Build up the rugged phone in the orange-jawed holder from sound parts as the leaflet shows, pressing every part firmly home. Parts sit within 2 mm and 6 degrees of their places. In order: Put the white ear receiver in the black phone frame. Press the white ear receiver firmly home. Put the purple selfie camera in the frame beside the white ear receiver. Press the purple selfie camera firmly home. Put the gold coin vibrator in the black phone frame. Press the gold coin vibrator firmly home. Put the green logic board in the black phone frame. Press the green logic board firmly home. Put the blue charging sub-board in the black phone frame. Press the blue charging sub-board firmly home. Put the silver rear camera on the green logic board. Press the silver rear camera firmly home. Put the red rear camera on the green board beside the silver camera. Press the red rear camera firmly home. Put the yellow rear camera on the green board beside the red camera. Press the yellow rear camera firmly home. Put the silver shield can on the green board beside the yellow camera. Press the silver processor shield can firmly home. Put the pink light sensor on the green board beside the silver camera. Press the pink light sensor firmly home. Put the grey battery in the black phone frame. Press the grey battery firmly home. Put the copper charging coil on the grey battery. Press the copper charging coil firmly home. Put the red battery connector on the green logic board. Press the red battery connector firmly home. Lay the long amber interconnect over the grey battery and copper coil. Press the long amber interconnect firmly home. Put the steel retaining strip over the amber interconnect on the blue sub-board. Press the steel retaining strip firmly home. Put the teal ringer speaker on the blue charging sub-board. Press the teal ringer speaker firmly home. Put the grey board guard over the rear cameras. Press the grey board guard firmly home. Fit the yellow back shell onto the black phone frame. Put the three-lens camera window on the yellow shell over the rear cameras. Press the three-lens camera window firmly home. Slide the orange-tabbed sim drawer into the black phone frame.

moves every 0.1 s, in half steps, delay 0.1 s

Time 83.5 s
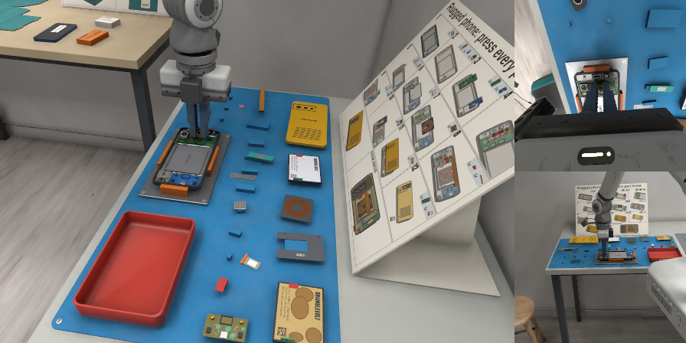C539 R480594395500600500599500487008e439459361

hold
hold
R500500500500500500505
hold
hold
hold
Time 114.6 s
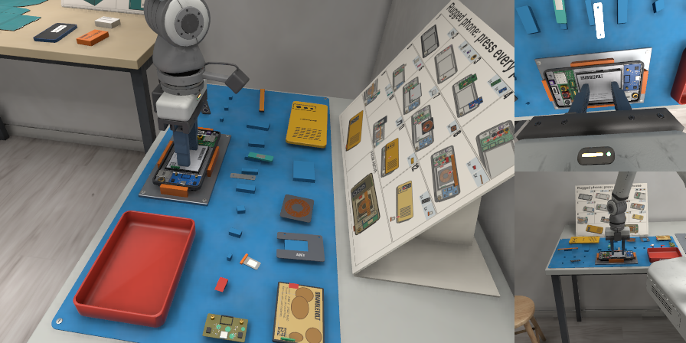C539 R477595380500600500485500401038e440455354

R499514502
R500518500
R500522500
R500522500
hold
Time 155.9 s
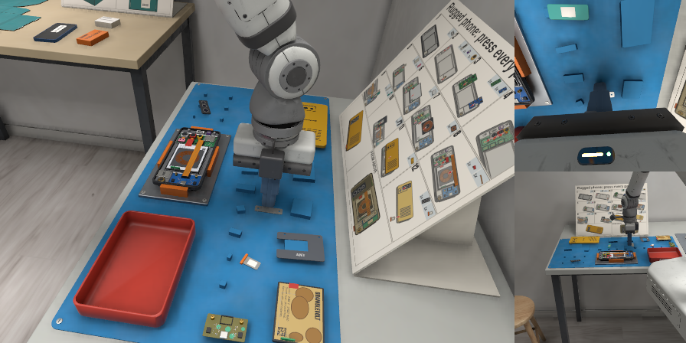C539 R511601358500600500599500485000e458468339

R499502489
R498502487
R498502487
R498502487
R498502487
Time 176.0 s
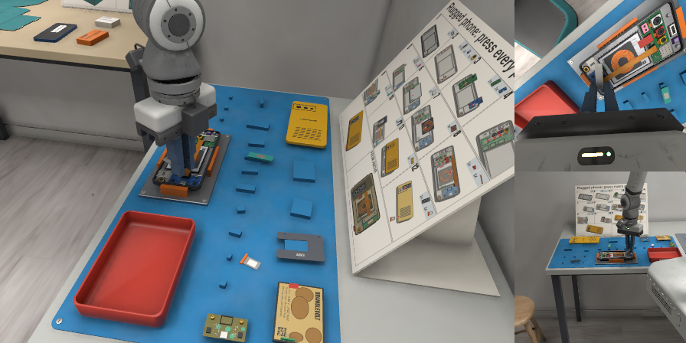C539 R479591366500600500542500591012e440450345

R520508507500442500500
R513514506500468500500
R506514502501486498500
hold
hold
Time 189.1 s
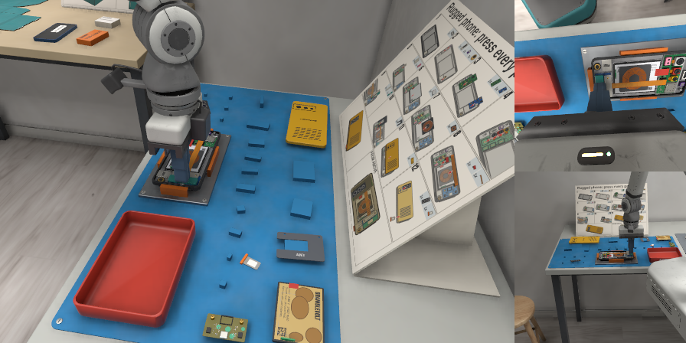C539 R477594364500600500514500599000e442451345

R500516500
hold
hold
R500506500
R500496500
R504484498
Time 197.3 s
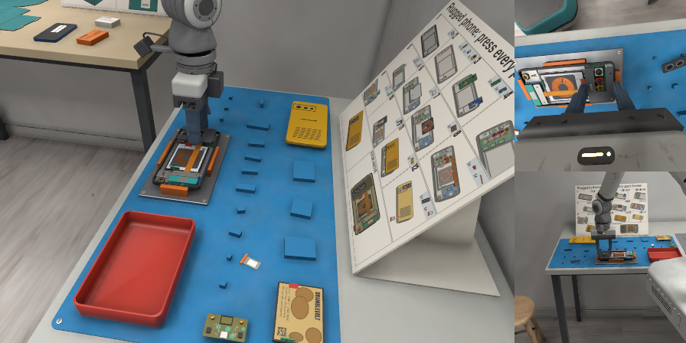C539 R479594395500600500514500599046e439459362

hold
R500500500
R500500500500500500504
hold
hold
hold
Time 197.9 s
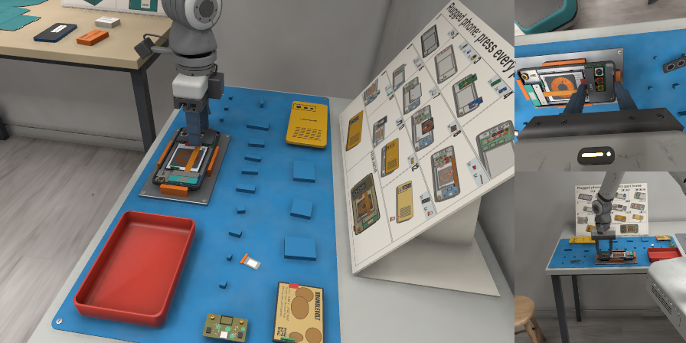C539 R479595395500600500514500599050e439459362

hold
R500496500
R500492500
hold
R500496500
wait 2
R498500499500500500473
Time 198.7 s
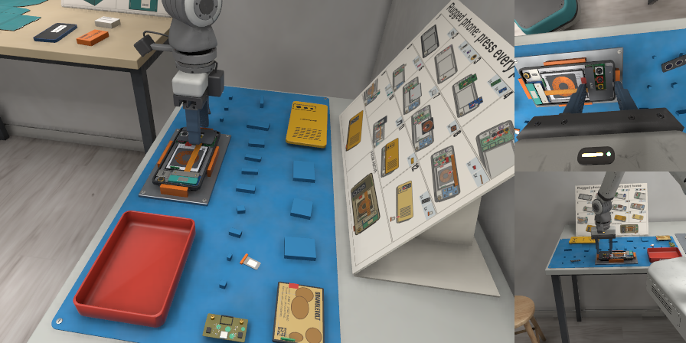C539 R479593395500600500514500599050e438458361

hold
hold
hold
hold
hold
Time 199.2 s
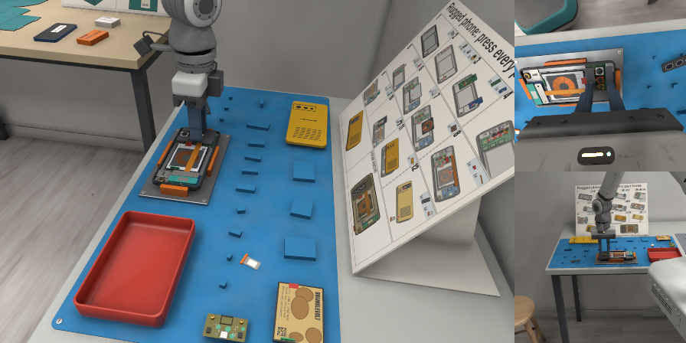C539 R479594395500600500514500599023e438458361

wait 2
R500500503
R500502503
R499504502
R500508500
R500510500
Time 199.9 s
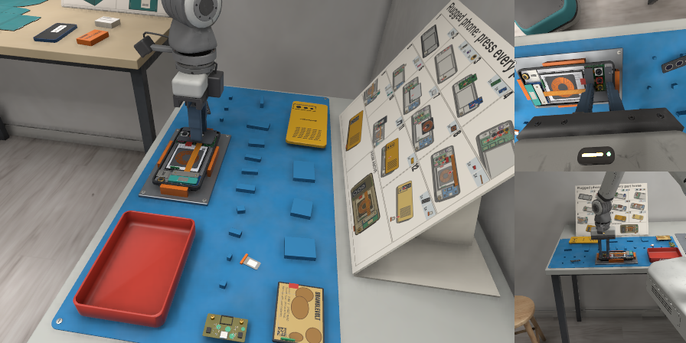C539 R479594396500600500514500599023e439459362

R500514500
R500516500
R500516500
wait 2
R500506500
R500496500
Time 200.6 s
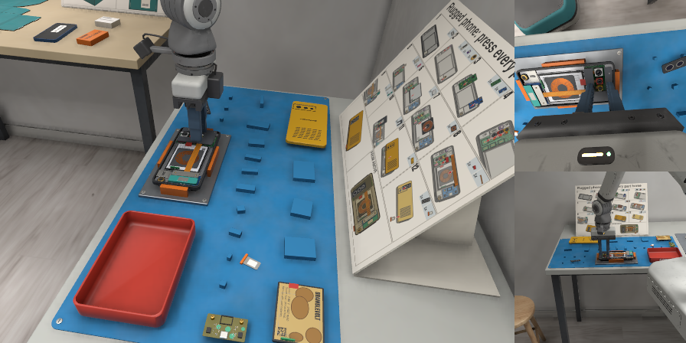C539 R479595396500600500514500599023e439459362

R504482501
R513470503500506500540
R539474516500528500540
R567486527500552500540
R586496535500570500540
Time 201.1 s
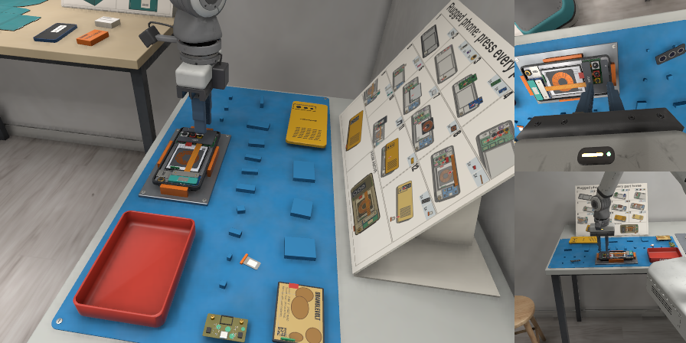C539 R487590399500600500533500594033e440460361

R593498539500580500540
R595498538500584500540
R595500538498586499537
R592500538500586497500
R592500538500584497500
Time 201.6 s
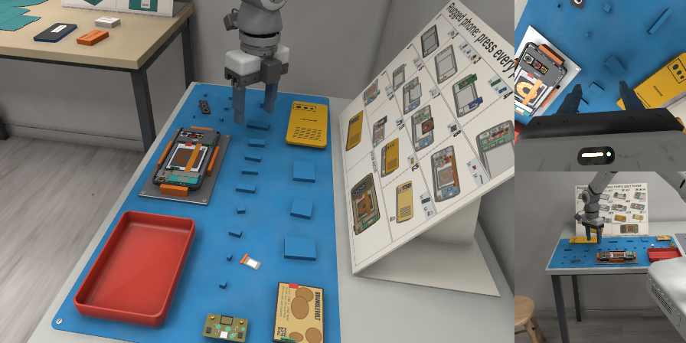C539 R510589408499600500586501551074e451477364

R592502538501582498500
R589506535501576498500
R571514531500560497500
R551524521498542499500
R528528511500522500500
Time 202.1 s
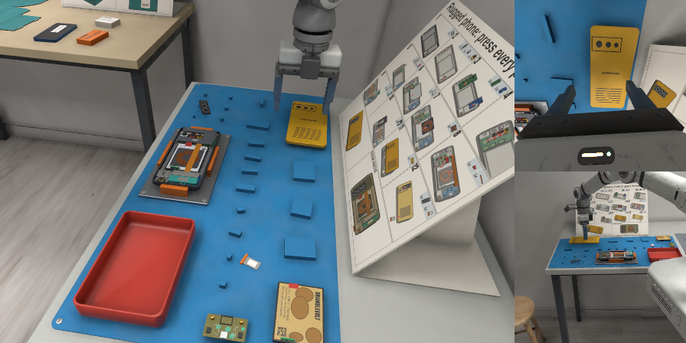C539 R531591417500600500599500488088e460503367

R510528504501506498500
R502516501
hold
hold
hold
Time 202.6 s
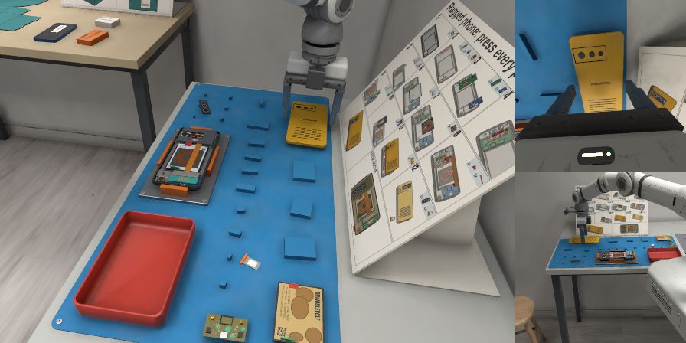C539 R534596418500600500598500483088e461508368

R500500500
R500504500
R500508500
R500510500
hold
R500504500
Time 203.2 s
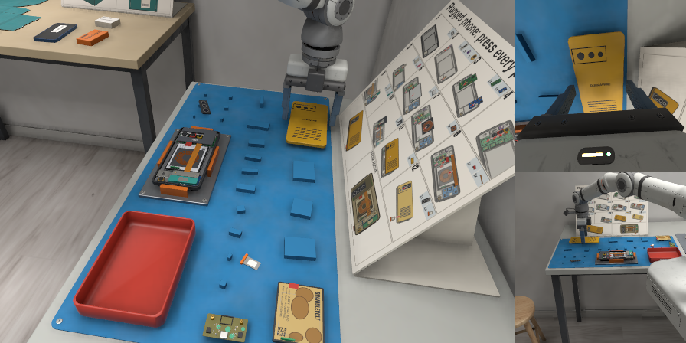C539 R534598418500600500598500483088e461509368

hold
hold
hold
R500498500500500500492
hold
hold
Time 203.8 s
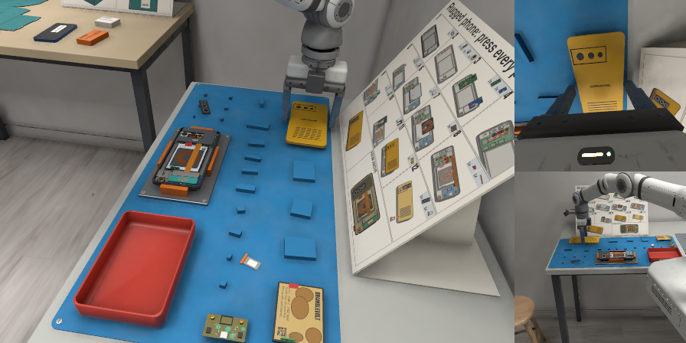C539 R534598418500600500598500483084e461510368

R498500499500500500492
R498500499500500500492
hold
R500490500500500500492
R500474500
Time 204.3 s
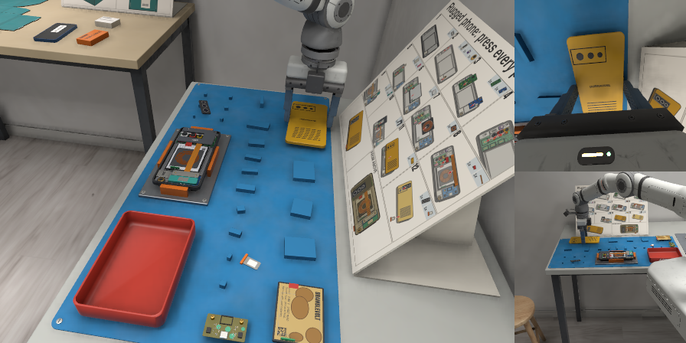C539 R534598418500600500598500483079e461509368

R487460491
R463454475
R436458460
R411476446500498500500
R398492437
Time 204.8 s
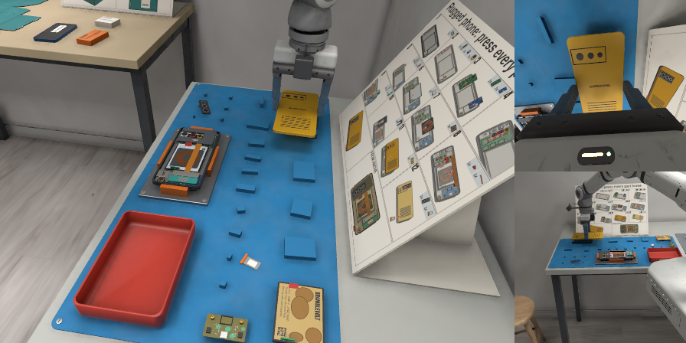C539 R522588410501600500599499483079e455483364

R392498432499498502500
R391500431
R389500432500498503500
R394500433
R398502437499498502500
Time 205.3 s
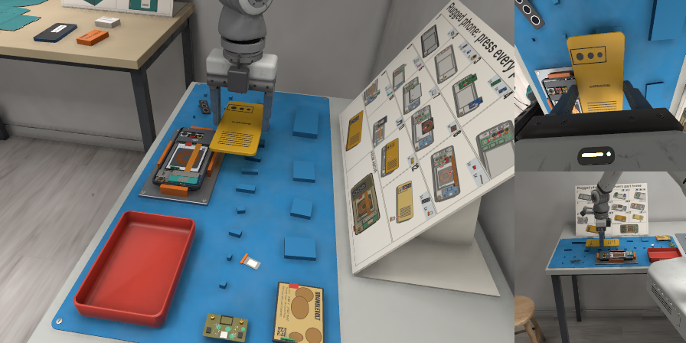C539 R493588392501600501599500484079e443459356

R408504444
R426508454499498502500
R448514468
R475522483
R493522496
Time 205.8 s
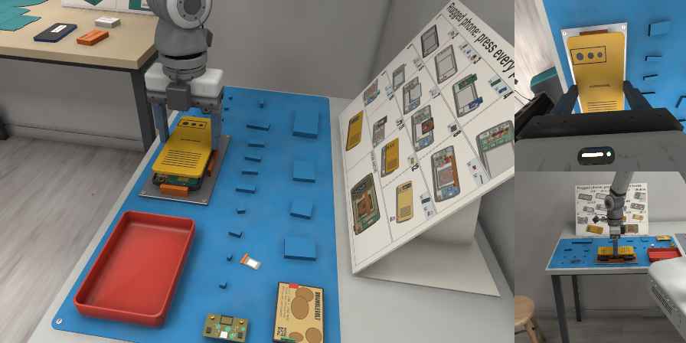C539 R476592382500600500599500486079e438453354

R500512500
hold
hold
R502500501500500500490
R503504500
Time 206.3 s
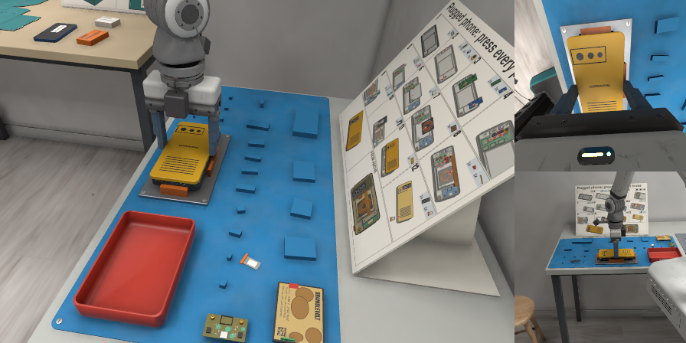C539 R477593382500600500599500486079e438454354

R500506500
R500506500
R500504500
hold
hold
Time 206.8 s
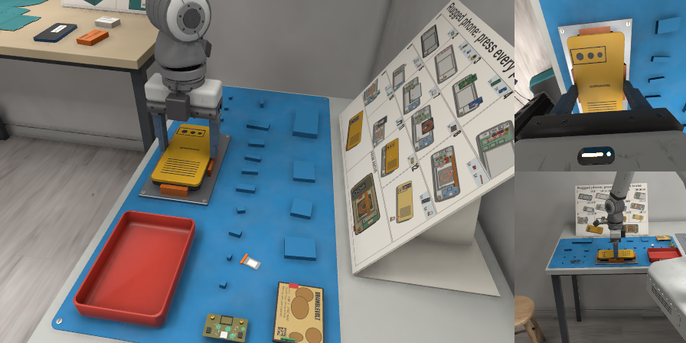C539 R477594382500600500599500485079e439455355

R500502500
R500506500
R500510500
R500514500
R500518500
R500522500
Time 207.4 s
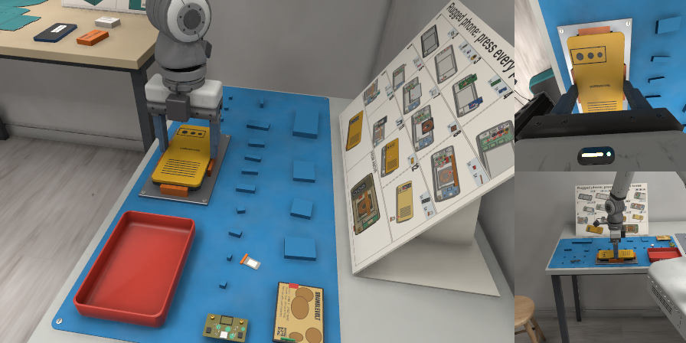C539 R477594382500600500599500485079e440455355

R500526500
R498526499
hold
hold
R500510500
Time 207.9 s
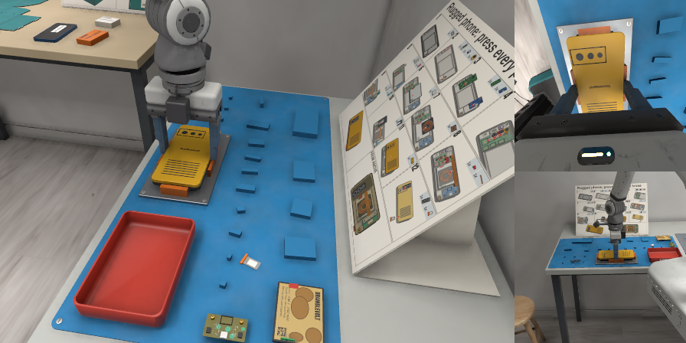C539 R477595382500600500599500485079e440456355

R498502499499498502510
R498500499500498500506
R498500499500500500500
hold
R500498500
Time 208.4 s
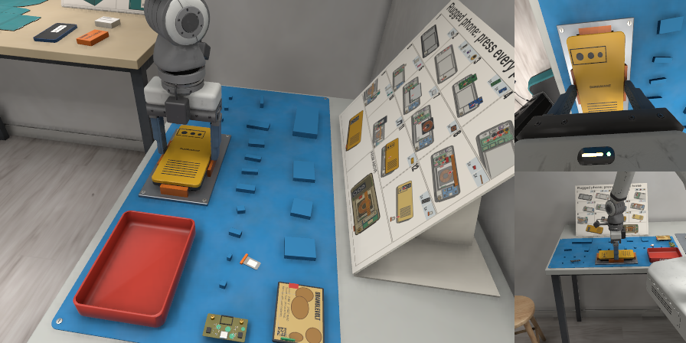C539 R477595382501600500599500486085e440455355

R500488500
R500480500
R500486500
hold
hold
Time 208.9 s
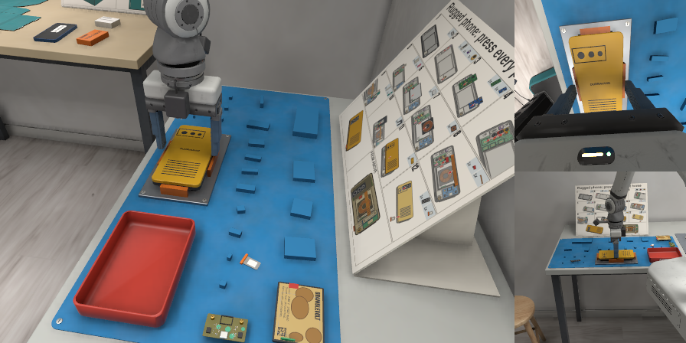C539 R477593382500600500599500486085e438453354

R500486506500500500460
R500476516500498500460
R500480543500490500460
R502490571500482500500
R503496596499476502500
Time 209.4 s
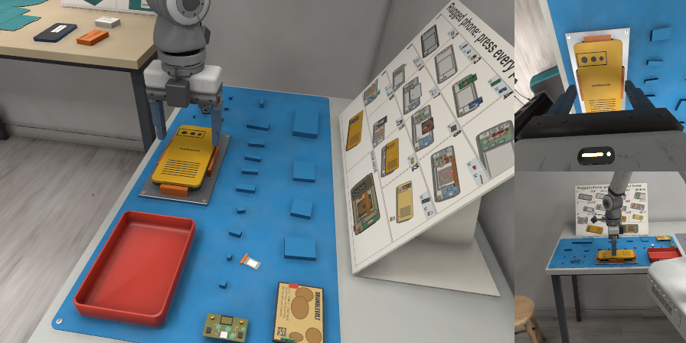C539 R477589388500600500600500491085e436453357

R503498609500472500460
R502500616500468500460
R502502616500468500466
R501504608502470501500
R502508595503474500500
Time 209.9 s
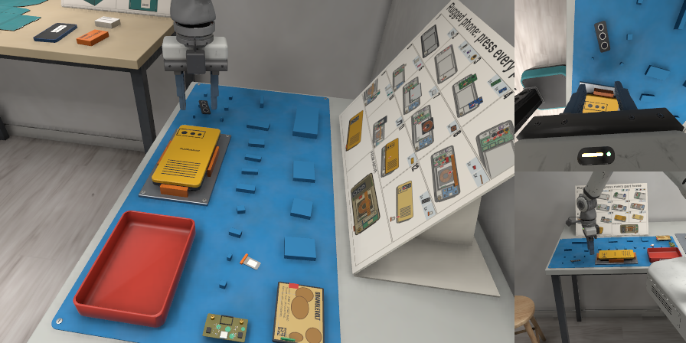C539 R478589420500600499598501520036e434464372

R502520568501482498500
R501534541500490500500
R501534517
R502526504
R500514500
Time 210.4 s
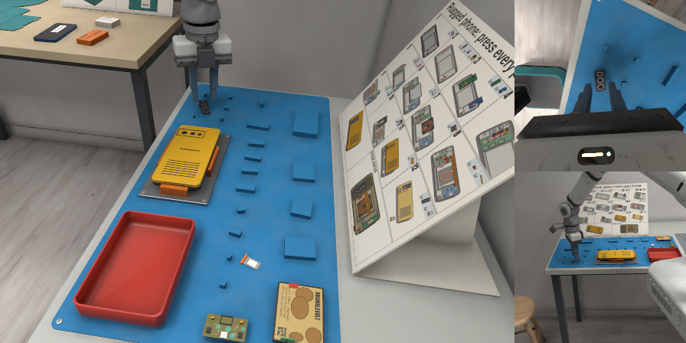C539 R478595430500600499596501529029e435473379

hold
hold
hold
R500494500501514498528
R500492500501532498500
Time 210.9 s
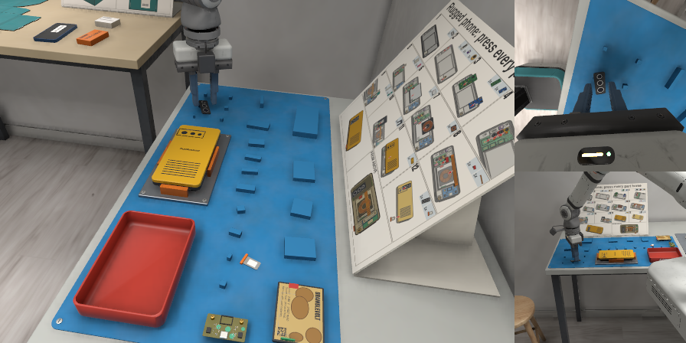C539 R478596430500600500597500525030e435473379

R498492499500552500500
R498498499500566500500
R499500502500572500500
R499500502500574500500
R499498502500574500500
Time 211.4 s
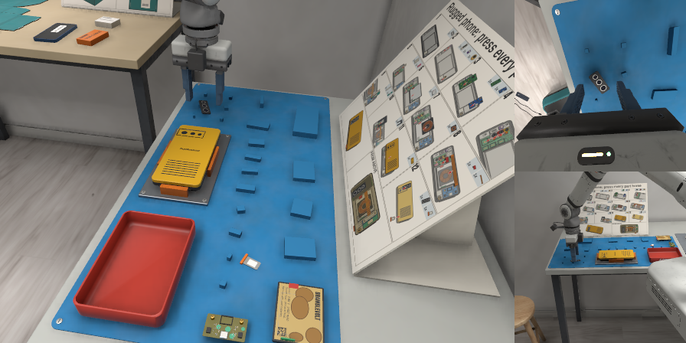C539 R478596431500600500592500461057e435472379

R500500500500574500500
R500500500500574500500
R500500500500574500500
R499500502500572500500
R499502502500566500500
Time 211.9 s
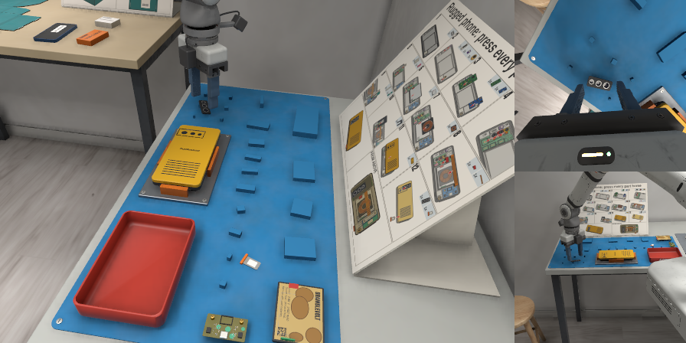C539 R478596431500600500553500415057e435472379

R499504502498550499500
R500506500498530499500
R498504499500514500500
hold
R500500500
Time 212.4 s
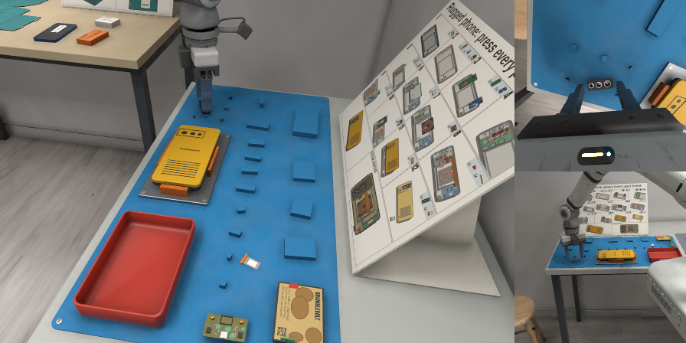C539 R477597431500600500529500404057e435473379

hold
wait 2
R500494497500486500472
R501492496500468500500
R502492494500448500500
R502496491500434500500
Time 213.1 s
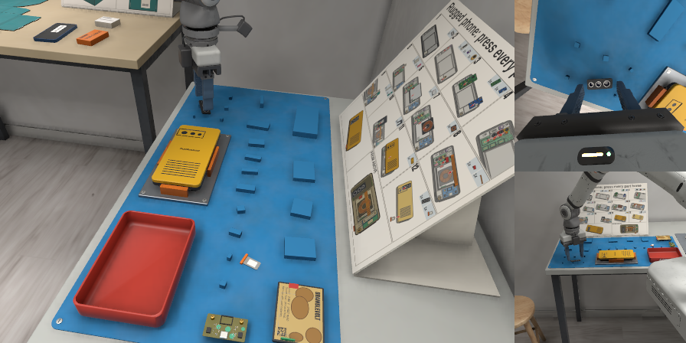C539 R478596430500600500544500410050e435472379

R502498491500426500500
R502500494500426500500
R502500494500426500500
R501500493500424500500
R502498491502424501500
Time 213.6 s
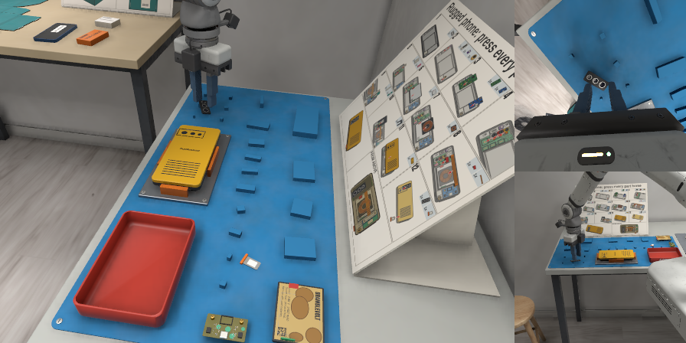C539 R478596428500600500591500458029e435471378

R501498493500426500500
R502500494500428500500
R502502494499434502500
R502506494499452502500
R501508496500470500500
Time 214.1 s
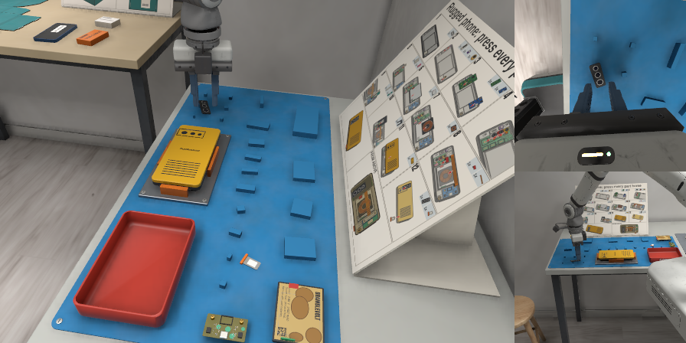C539 R479596427500600500598500521029e436471377

R500506497500486500500
hold
hold
hold
R499494502501514498528
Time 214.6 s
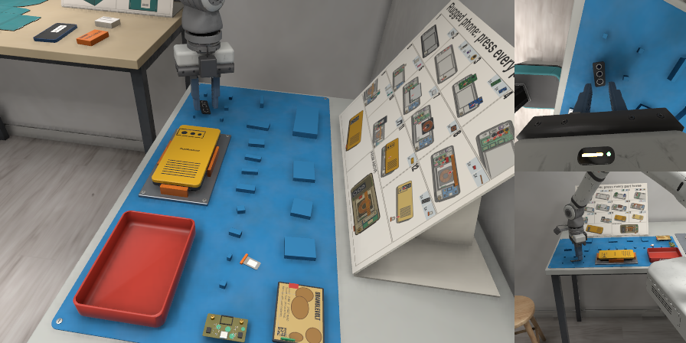C539 R479597426500600500596500530029e436472377

R499490504501530498500
R496492507500550500500
R498496509500566500500
R496498507500574500500
R496498507500576500500
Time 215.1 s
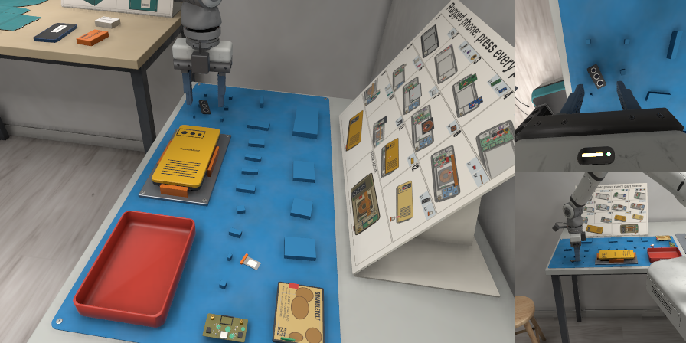C539 R479595428500600500598500482057e435471377

R496500507500576500500
R498500509500574500500
R498500509500574500500
R498500509500574500500
R499500507500572500500
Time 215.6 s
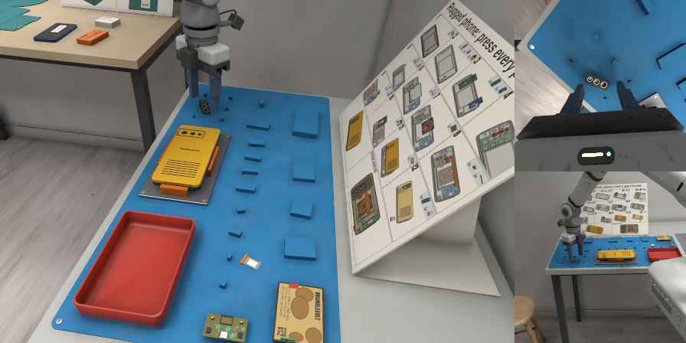C539 R478595430500600500564500423057e435472378

R498502506500568500500
R496506505500550500500
R497508503500530500500
R500504500500514500500
R500500500
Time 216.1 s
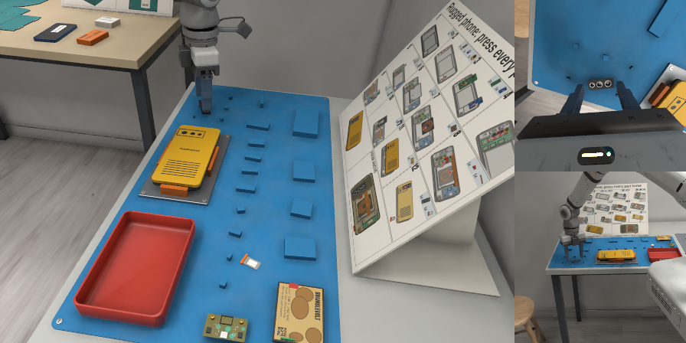C539 R477597431500600500529500404057e435473379

hold
hold
R500498500500484500472
R501494498500466500500
R501494498500448500500
R500496497500434500500
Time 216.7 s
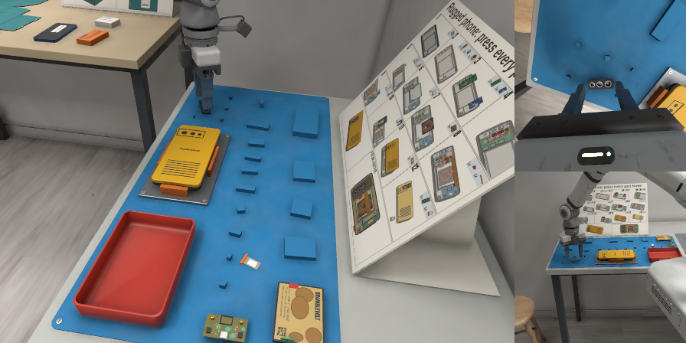C539 R478596431500600500550500413039e435473379

R500500497500428500500
R501500498500426500500
R501500498500426500500
R500498500500426500500
R498498499500426500500
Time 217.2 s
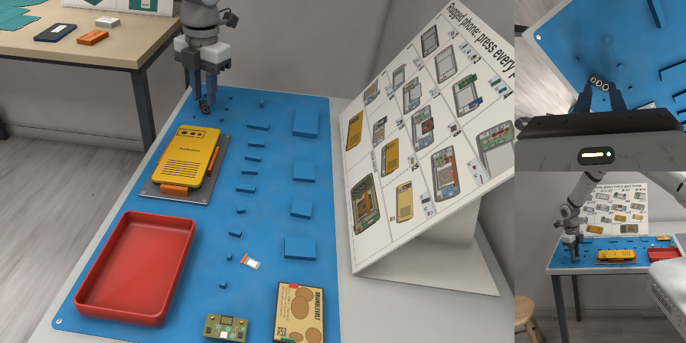C539 R478596431500600500593500464029e435472379

R500500497500426500500
R501502498500428500500
R501502498500434500500
R500504500500452500500
R498506499500470500500
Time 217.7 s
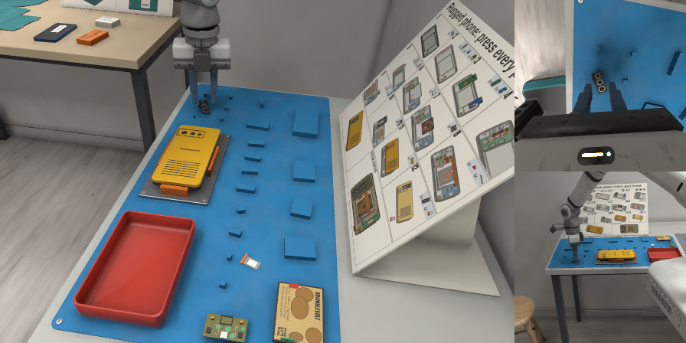C539 R478596430500600500598500520029e435473379

R500504500500484500500
hold
hold
hold
R500496500500516500528
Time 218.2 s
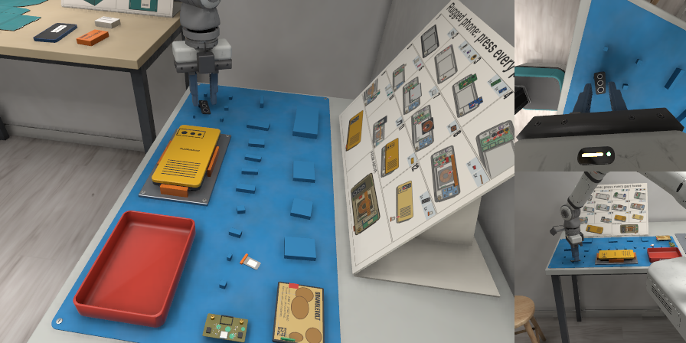C539 R478597430500600500595500530029e435473379

R500492500500532500500
R500492500500552500500
R499496502500566500500
R499498502500574500500
R499500502500574500500
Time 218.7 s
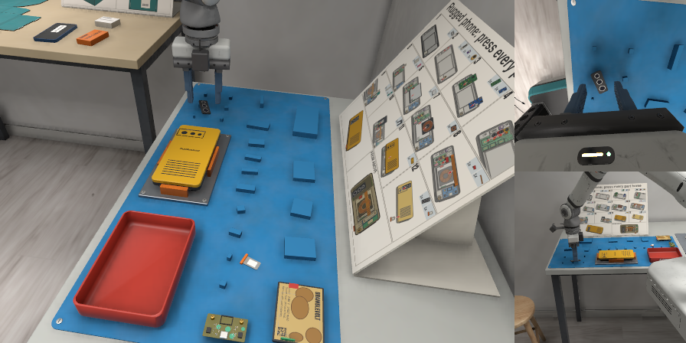C539 R478596431500600500599500488057e435472379

R499500502500574500500
R499500502498574499500
R499500502498574499500
R499500502500574500500
R500500500500572500500
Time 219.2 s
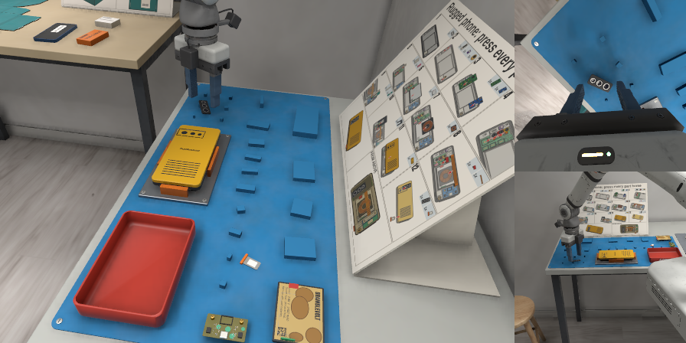C539 R477596431500600500569500428057e434473379

R500500500500566500500
R500504500500550500500
R500506500500532500500
R500504500500516500500
hold
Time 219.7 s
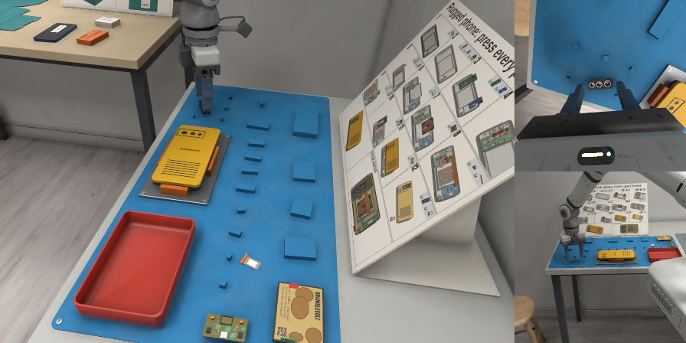C539 R477597431500600500529500404057e435473379

hold
R500496500500484500472
R498492499500466500500
R498494499500446500500
R500498497500434500500
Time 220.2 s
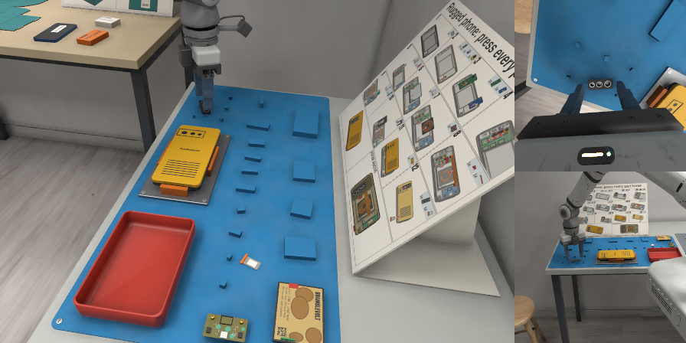C539 R477596431500600500544500410049e434473379

R501500498500428500500
R501498498500426500500
R500498497500426500500
R500500497502426501500
R501500498502426501500
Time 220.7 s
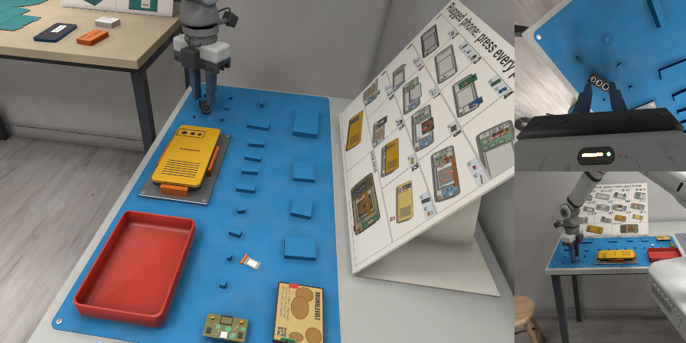C539 R477596430500600500593500464029e435472379

R500500500500426500500
R500500500500428500500
R500502500500434500500
R501504498500450500500
R498506499500468500500
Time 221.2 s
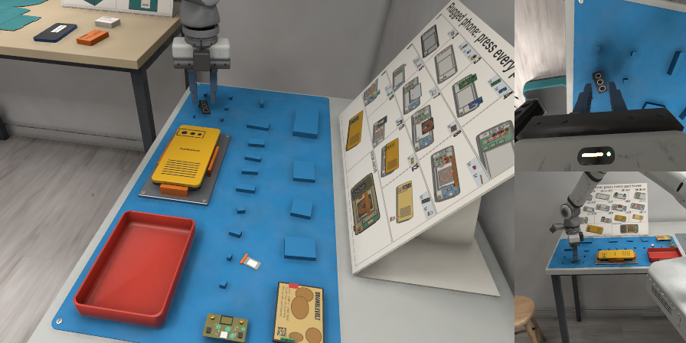C539 R478596430500600500598500520029e435472379

R498504499500486500500
R500502500
hold
hold
R501504498
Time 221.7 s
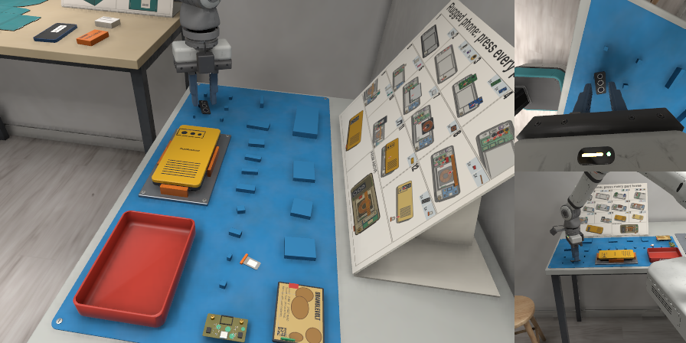C539 R478597430500600500596500529029e435473379

R501510498
R500516500
R500516500
R498510499
R498506499
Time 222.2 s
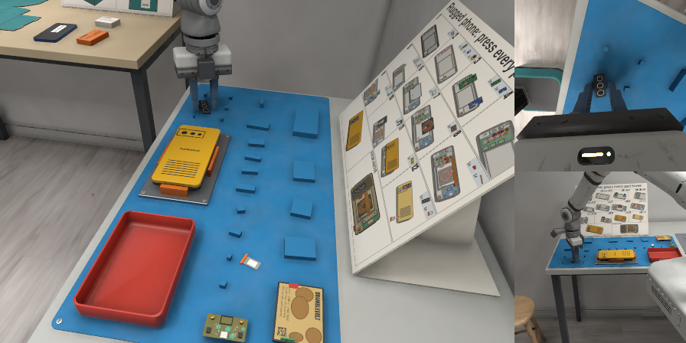C539 R478600430500600500596500529029e436475380

hold
hold
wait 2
R504500501
R507500501
R507500501
